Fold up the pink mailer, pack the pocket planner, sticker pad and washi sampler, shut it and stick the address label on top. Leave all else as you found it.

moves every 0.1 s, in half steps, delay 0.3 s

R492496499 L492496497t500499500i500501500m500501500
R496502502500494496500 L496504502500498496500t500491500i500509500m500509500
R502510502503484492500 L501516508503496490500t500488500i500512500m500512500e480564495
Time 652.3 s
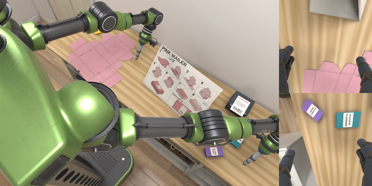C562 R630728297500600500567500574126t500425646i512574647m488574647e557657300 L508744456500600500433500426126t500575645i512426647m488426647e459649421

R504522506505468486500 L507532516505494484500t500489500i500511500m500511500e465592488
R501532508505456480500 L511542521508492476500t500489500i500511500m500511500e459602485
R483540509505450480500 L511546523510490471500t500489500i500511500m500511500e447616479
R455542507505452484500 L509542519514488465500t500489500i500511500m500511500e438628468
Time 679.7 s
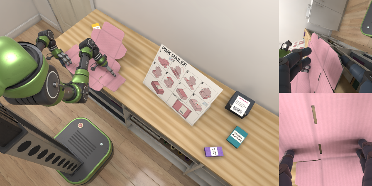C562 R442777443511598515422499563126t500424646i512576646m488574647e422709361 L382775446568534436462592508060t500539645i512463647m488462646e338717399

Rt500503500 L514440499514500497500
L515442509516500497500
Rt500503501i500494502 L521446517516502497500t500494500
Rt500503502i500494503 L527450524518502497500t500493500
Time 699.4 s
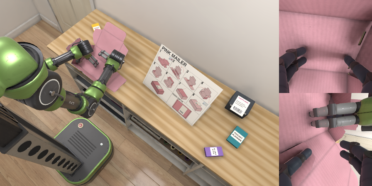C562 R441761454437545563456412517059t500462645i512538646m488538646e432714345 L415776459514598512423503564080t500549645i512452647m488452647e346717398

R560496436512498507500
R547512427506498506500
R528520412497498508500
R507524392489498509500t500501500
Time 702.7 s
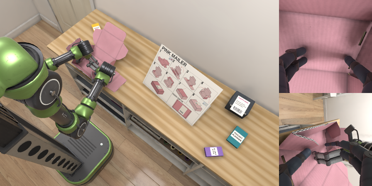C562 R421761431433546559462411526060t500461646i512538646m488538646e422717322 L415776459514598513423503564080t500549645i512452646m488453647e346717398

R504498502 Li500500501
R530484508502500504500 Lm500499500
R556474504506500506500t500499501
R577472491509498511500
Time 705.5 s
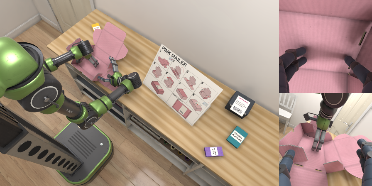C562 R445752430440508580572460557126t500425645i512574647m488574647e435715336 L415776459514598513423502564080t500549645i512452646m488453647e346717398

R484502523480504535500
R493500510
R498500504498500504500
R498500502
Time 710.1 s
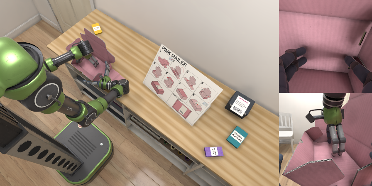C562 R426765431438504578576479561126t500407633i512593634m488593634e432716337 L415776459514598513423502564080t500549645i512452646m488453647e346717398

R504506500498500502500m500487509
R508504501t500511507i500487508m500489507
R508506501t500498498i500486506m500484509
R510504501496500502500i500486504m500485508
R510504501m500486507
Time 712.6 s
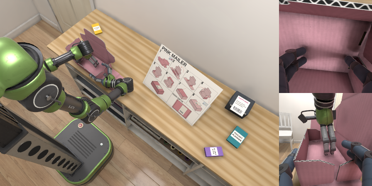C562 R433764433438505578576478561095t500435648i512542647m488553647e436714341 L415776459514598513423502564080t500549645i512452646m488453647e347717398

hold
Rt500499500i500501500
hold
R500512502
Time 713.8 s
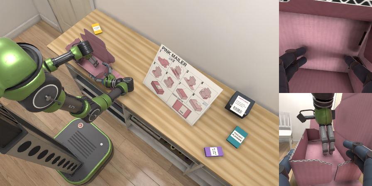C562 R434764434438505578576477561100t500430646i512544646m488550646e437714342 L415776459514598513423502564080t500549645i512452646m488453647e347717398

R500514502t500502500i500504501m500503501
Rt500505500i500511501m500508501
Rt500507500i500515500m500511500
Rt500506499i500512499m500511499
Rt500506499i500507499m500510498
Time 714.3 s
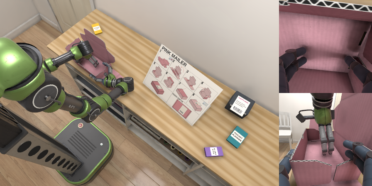C562 R434764434438505578576477561101t500432646i512549647m488551647e437714342 L415776459514598513423502564080t500549645i512452646m488453647e347717398

Rt500505500m500510499
Rm500509499
Rt500504501m500508499
hold
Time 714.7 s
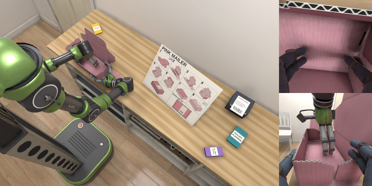C562 R433764434438505578576477561105t500437645i512560647m488559647e437714342 L415776459514598513423502564080t500549645i512452646m488453647e347717398

Rm500504499
Rm500502499
Rm500500499
Rm500498500
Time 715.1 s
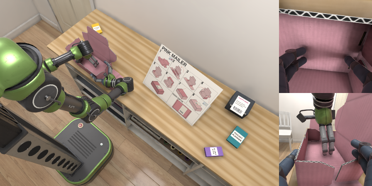C562 R433764434438505578576476561107t500438645i512560647m488565646e437714342 L415776459514598513423502564080t500549645i512452646m488453647e347717398

Rm500497501
Rm500496501
Rm500496501 L496524498t500500501
R498512498m500495501 L498518496t500502501i500498501m500497500
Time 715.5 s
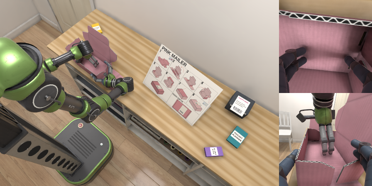C562 R434764434438505578576476561108t500438645i512560647m488566645e437714342 L415776459514598513423502564080t500549645i512452646m488453647e347717398

R496512496 L498510494t500505501i500495501m500494500
R496512496t500502501m500496501 L500496494t500506501i500493501m500493500
Rm500497501 L501478492498502496500t500506500i500491501
R498512498m500498501 L495446486503502486500t500506500i500492500
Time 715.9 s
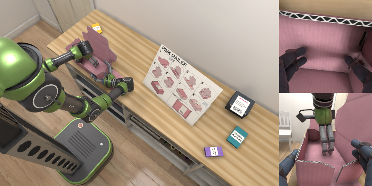C562 R433764434438505578576477561105t500439645i512560647m488562646e437714342 L415776459514598513423502564082t500550645i512453646m488450647e347717398

L491412483506504474500t500503500i500497500
L481386485504508464500t500501500i500500499
Rm500501500 L472372496497512458500t500499500i500501500
Rt500501500 L459368511489514453500
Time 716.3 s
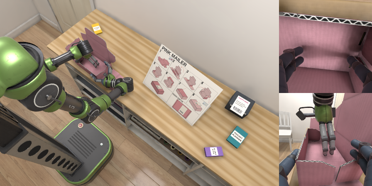C562 R433764434438505578576477561104t500439646i512560647m488559647e436715341 L415771458517598513424505565095t500556646i512444647m488446647e343717396

Rm500502500 L446376531479516453500
Rt500500501 L429396550469518456500
Rm500502500 L414418565461520459500
Rt500500501m500502500 L403440578458520463500
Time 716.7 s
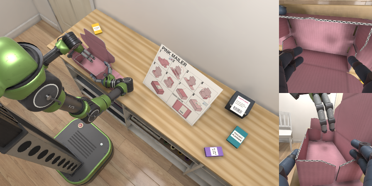C562 R433764433438505578576477561104t500439646i512560647m488559647e436714341 L410749458543590507433527569094t500556646i512445647m488446647e334717390

Rt500501500 L396458588456518465500
Rt500500499i500498501m500501500 L396482590452518467500
Rt500504500i500495501m500498500 L400504588448518467500
Rt500508501i500493501m500495500 L411534582446516464500
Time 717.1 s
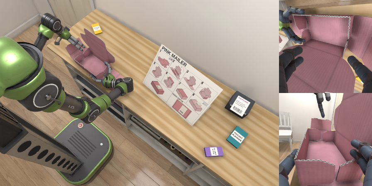C562 R433764433438505578576478561105t500438646i512560647m488560647e436714341 L396737468561578482448555566094t500556646i512445647m488445647e338717395

Rt500507501 L425560569446514464500
Rt500505501 L453588547448512465500
Rt500502500 L483604519454510465500
Rt500501500 L519610489462508469500
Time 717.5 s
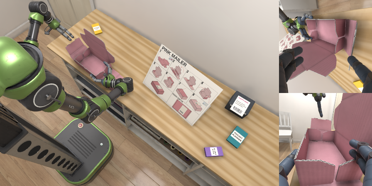C562 R433764434438505578576477561099t500440646i512555647m488557647e436714341 L383739480569559459465578552094t500556646i512445647m488445647e339715414

Ri500501500m500499500 L544598467471506476500
Rt500499500i500501499 L557570458
Rm500500499 L555538457492500493500
L545508461
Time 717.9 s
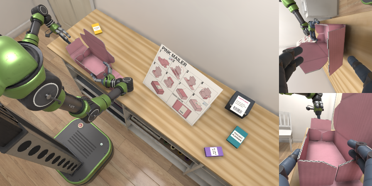C562 R433764434438505578576477561097t500441646i512554648m488557647e436714341 L382756482575530442486594530094t500556646i512445647m488446647e339712424

Ri500501500 L532486466
L524472469498500498500
Ri500501500m500501501 L520468471496500496500
L520470471495502492500
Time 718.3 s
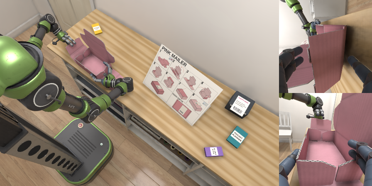C562 R433764434438505578576477561099t500440646i512555647m488557646e436714341 L389760476576526440488596527094t500556646i512445647m488446647e340713420

L520474471491502489500
Rm500499500 L520478473489504487500
Ri500501500 L520484477487502485500t500499500
L519490481489502485500
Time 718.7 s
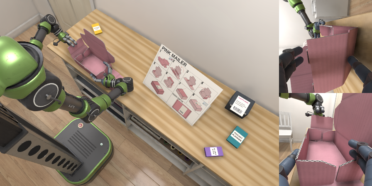C562 R433764434438505578576478562100t500440646i512555647m488559647e436714341 L392754471577522440492597525095t500557646i512445647m488445647e340714416

Rt500500499 L519494485491502487500
Lt500498500
hold
Lt500497501
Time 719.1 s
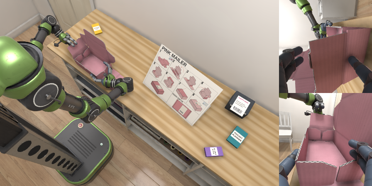C562 R433764434438505578576478561101t500439646i512556647m488559646e436714341 L395752469577514438498598519095t500557645i512445647m488445647e340715416

Rt500501501 Lt500497501
hold
hold
L506498502488498507500t500503501i500495500m500494500
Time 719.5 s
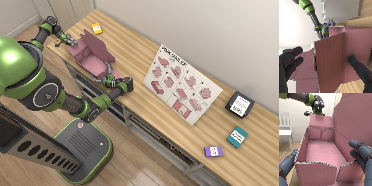C562 R433764434438505578576478561102t500438645i512556647m488560646e436714341 L395752468577512437500598518095t500557645i512445647m488445647e340714416

L509496509477498517500t500506501i500493500m500493500
L513494515466498524500t500506501
L517492517464498528500t500504500
L519496519466494528500
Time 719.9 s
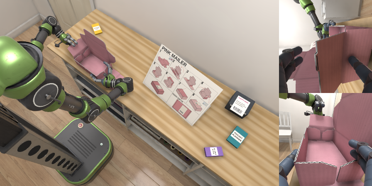C562 R433764434438505578576477561102t500438646i512556647m488560646e436714341 L396752469577512438496599514103t500561646i512441647m488441647e341714417

L519498519472490528500
L519502517478486525500
L517502515485486521500t500499500
L513504509491486515500t500498500
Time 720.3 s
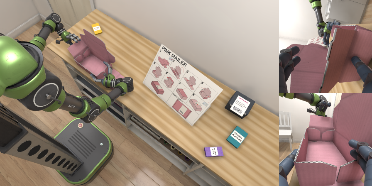C562 R433764434438505578576477561102t500438646i512556647m488560646e436714341 L398751472577513438479598494110t500565645i512438647m488439647e343712424

L510504507493490512500
Lt500497501
hold
Lt500497501
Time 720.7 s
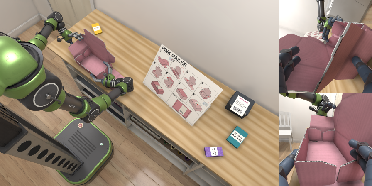C562 R433764434438505578576477561102t500438646i512556647m488560646e436714341 L400752474580517442471595487109t500565645i512438647m488439647e344711425

L504500498500498500500
hold
Lt500497501
hold
hold
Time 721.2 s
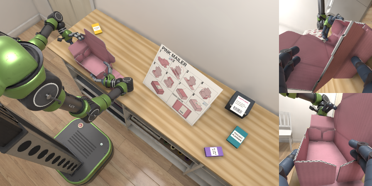C562 R433764434438505578576477561102t500438646i512556647m488560646e436714341 L400752475580517443470594486109t500564646i512438647m488439647e344711425

L496496502500486498500t500503501i500495500m500494500
L490492505502474498500t500504500
L487494511502464504500
L487500513501460510500t500502500
L489506517497462516500t500501500
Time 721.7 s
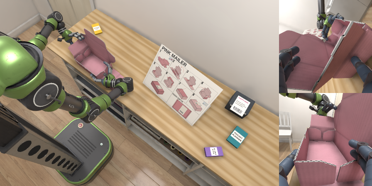C562 R433764434438505578576477561102t500438646i512556647m488560646e436714341 L400751475582517446470594485113t500566646i512435647m488436647e343712423

L489510519495466518500
L491512519495476520500
L493512516497486518500
L497510510497494514500t500499500
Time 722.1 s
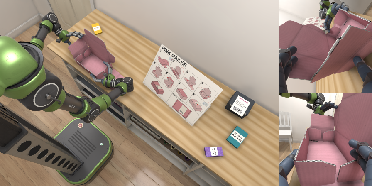C562 R433764434438505578576478561103t500438646i512556647m488560646e437714341 L398752478590522464469593479119t500569646i512433647m488433647e341714416

L500504506495498508500
L504498500492498499500
L506492496491496491500
L507490492489494487500m500500499
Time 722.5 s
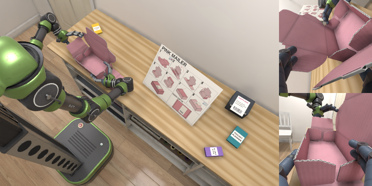C562 R433764434438505578576478561103t500438646i512556647m488560646e437714342 L397754480591530471462589475119t500568646i512433647m488433647e341714416

L509490491487494485500
L509490489487492485500
L511490489487492485500
Lm500498500
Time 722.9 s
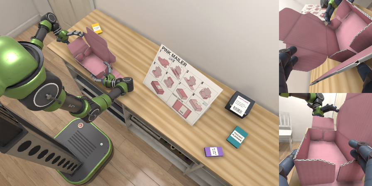C562 R433764434438505578576478561103t500438646i512556647m488560646e437714341 L398753480592525471466589469118t500568646i512433647m488434647e340714417

hold
hold
hold
hold
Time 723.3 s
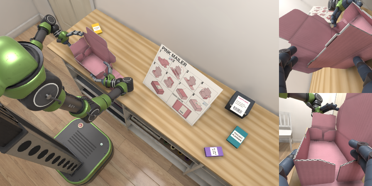C562 R433764434438505578576478561103t500438646i512556647m488560646e437714341 L399751479595517473474589463118t500568646i512433647m488433647e340715416

hold
L502498496
L504498496t500499500
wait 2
L502500498
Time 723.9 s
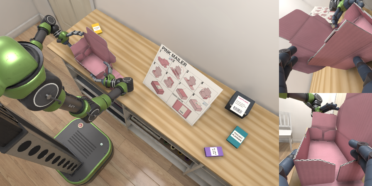C562 R433764434438505578576478561103t500438646i512556647m488560646e437714341 L399751479595516473474589463118t500568646i512433647m488433647e340715415

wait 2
Rt500505501i500497500m500494501 L498500494509510487500t500494500i500505500m500505500
Rt500511501i500493500m500490501 L497500488518518475500t500495500
Rt500517501i500489501m500486502 L493500482526526464500t500494500m500505500
Ri500491501m500486502 L491500477533528458500t500495501i500504500m500504500
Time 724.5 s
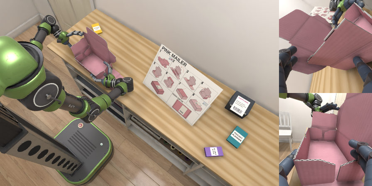C562 R433764434438505578576478561102t500439646i512556647m488560646e437714341 L400751478595515473475590464116t500567645i512434647m488434647e340715415

Rt500510500i500493500m500486501 L490502475533530456500t500488502i500508501m500508501
Rt500505500m500488501 L489504477531532456500t500477502i500516502m500516502
Rt500503500i500500499m500490501 L489504481529536458500t500475500i500517501m500518501
Rt500501499i500503499m500491501 L491504485527538458500t500505499i500496499m500496499
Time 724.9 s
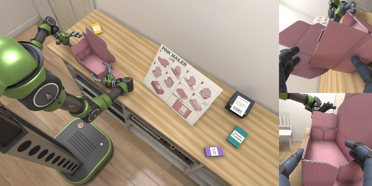C562 R433764434438505578576477561086t500449646i512546648m488557646e436714341 L398751476592503462488597478107t500563645i512440647m488440647e340714417

Rt500499500i500504500m500492501 L491504489523538461500t500515498
R496510498t500499500i500504500 L491504491518536465500t500521498
Rt500499500m500493501 L494502494512524477500t500514498i500495499
Ri500502500m500494501 L498500494507514486500t500509499
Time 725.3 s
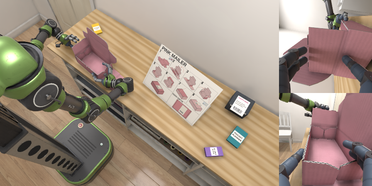C562 R433764434438505579576478561086t500448646i512546647m488557646e437714341 L395751473580489442510599496090t500554646i512446648m488446647e340712425

Ri500502500
Rt500499500 L502498494t500502500m500499500
Lt500499500
Lt500498500
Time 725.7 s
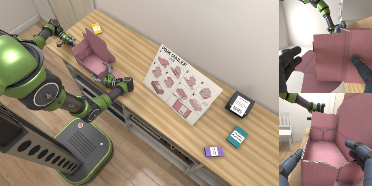C562 R433764434438505578576478561090t500446646i512548647m488557646e436714341 L394752473573485433520598500107t500566644i512442647m488442647e341709431

Rt500501500m500494501 Lt500496501
Li500502500m500501500
L502504496t500492501i500505500m500505500
L504508496
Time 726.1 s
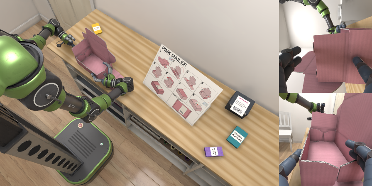C562 R433764434438505578576478561092t500444646i512549647m488557646e437714341 L394752472572485432520598500108t500566644i512441647m488441647e341709431

L504512494t500493501i500505500m500505500
Ri500501500 L504514494t500493501i500505500m500505500
L506518494t500493501i500505500m500505500
L506522494t500494500i500505500m500505500
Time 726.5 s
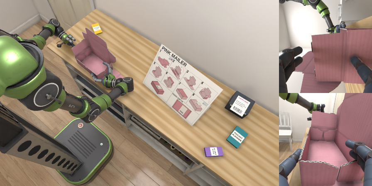C562 R433764434438505578576478561092t500445645i512549647m488558645e437714341 L394752472572485432520598500098t500561645i512446647m488445647e341709431

L508524495500498500500t500495500i500505500m500505500
L508524493t500495500i500505500m500505500
L509522491502498502500t500494500i500505500m500505500
L511520491504500506500t500495500i500505500m500505500
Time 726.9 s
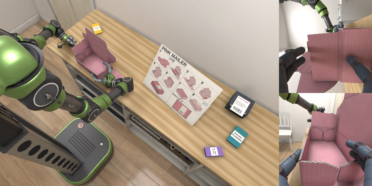C562 R433764434438505578576478561092t500445645i512550647m488558645e437714341 L394756472572485433520598500083t500551645i512452647m488452647e342708433

L515516485513498517500t500495500i500505500m500505500
L521512479526496532500t500495500i500505500m500505500
L528510474539492547500t500495501i500505500m500505500
L532508470547490555500t500495501i500505500m500505500
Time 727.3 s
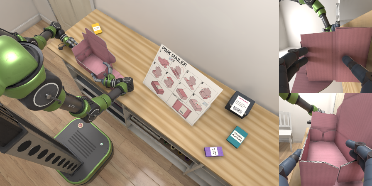C562 R433764434438505578576478561092t500445645i512550647m488558645e437714341 L395759472573490433517598504066t500541645i512458647m488457647e342709432

L534512468554488562500t500496501i500505500m500505500
L534516470558486566500t500496501i500505500m500505500
L530518474558486566500t500496500m500505500
L525520478554488562500t500495500m500505500
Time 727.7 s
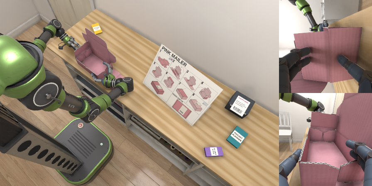C562 R433764434438505578576478561093t500445645i512550647m488559645e437714341 L399762469574526438489596527053t500532645i512461647m488463647e342714416

L521518483551488553500t500495500i500499500m500499500
L517518485545490543500t500496499i500504499m500504499
L513518487544490531500
L509520489543492523500i500506500m500505500
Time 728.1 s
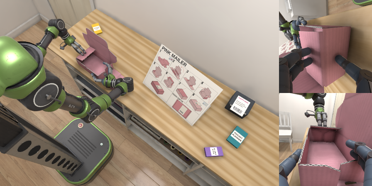C562 R433764434438505578576478561093t500444645i512550647m488559645e437714342 L402765466563563455460577549045t500527645i512463646m488467647e341717402

L505520490541492517500m500503500
L503518492537492514500
L500516496531492510500
L498516498527492510500t500497500i500504500m500502500
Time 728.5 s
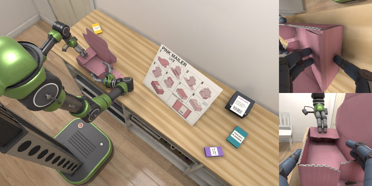C562 R433764434438505578576478561093t500444645i512550647m488559645e437714342 L403768466552582475445555563041t500525644i512465646m488469646e338717394

L496516502526492508500
L496516504522494507500t500497500m500503500
L494514506518496505500t500497500i500505500m500504500
L494514506514496505500t500495500m500504500
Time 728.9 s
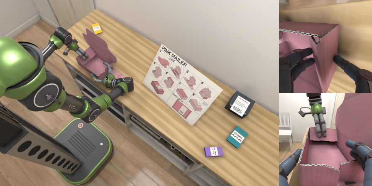C562 R433764434438505578576478561093t500444645i512550647m488559645e437714342 L403771466547588493439538569037t500523644i512467646m488471646e334717389

L492514507t500495499i500506499m500505499
L492514507508496503500t500494499i500507499m500506499
L491512509506498502500t500494498i500507499m500507499
L492510507t500494499i500508499m500508499
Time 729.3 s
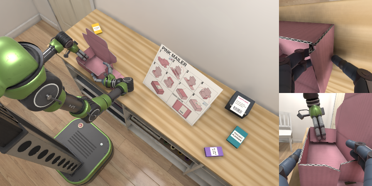C562 R433764434438505578576478561093t500444645i512550647m488559645e437714342 L402773467545589502436531571029t500518644i512470646m488474646e333717387

Lt500495499i500509499m500509499
Lt500496499i500510499
R498500502500500500500 L500500500500500500500t500497499m500510498
Lt500495498i500511498m500512497
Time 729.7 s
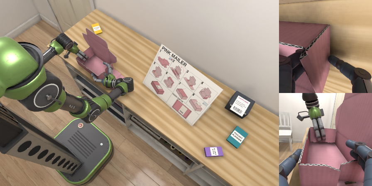C562 R434764434438505578576478561093t500444645i512550647m488559645e437714342 L402774467544589504436529571023t500512642i512471646m488474646e332717387

Lt500494498i500511498m500512497
Lt500492497i500511497m500511497
L498500500t500491496m500511497
Lt500490496i500511497m500512497
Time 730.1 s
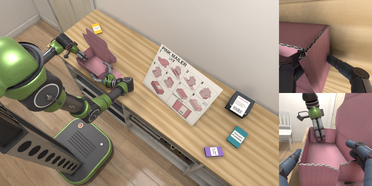C562 R434764434438505578576476561092t500444645i512550647m488557646e436714341 L402774467544589504436529571018t500511642i512475646m488478646e332717387

Lt500489495
R498506494496500504500 L494502502t500488495i500512497m500513496
R497512490492500507500 L490506505502498502500t500487495i500512497m500514496
L488506505t500487494i500513496m500515495
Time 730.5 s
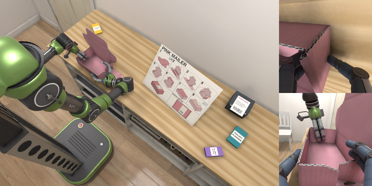C562 R434764434438505578576477561092t500444645i512550647m488556646e436714341 L402774468544590504436529571016t500510642i512476646m488479646e332717387

Lt500487494i500515496m500516495
R496514494494500506500 Li500516495m500518494
Lt500488494i500517495m500519494
Lt500488494
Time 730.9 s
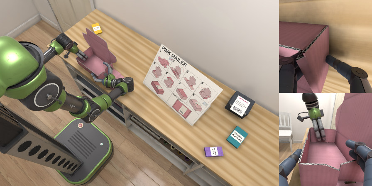C562 R434764433438505578576478561092t500445645i512550647m488558646e437714341 L401774468544590505435528571012t500507641i512477646m488479646e332717387

Lt500487493m500519493
Li500517495m500519493
Lt500487492i500517494m500520492
Lt500487493
